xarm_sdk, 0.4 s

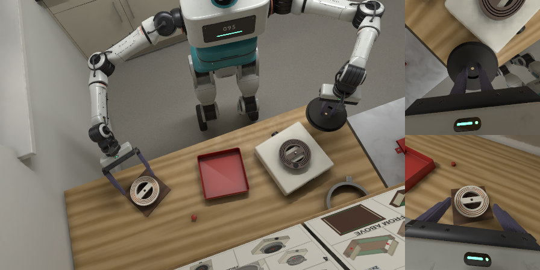R 602 -485 73, 64 28 -72, 39 -92 0, 128. L 482 330 127, 0 0 -100, -37 -93 -1, 29. Base. Camera 899 -143 1181, -37 -3 -93, 17 98 -10
right.set_servo_cartesian([601.6, -484.6, 73.2, -179.6, -44.0, 22.8])
right.set_gripper_position(848)
left.set_servo_cartesian([481.5, 330.0, 127.1, -179.7, -0.2, -21.6])
left.set_gripper_position(195)
base.move(0.0, 0.0, 0.0)

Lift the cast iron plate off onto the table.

right.set_servo_cartesian([601.2, -485.0, 73.5, -179.7, -44.0, 22.8])
right.set_gripper_position(850)
left.set_servo_cartesian([466.1, 347.2, 54.8, -179.8, -0.1, -22.9])
left.set_gripper_position(299)
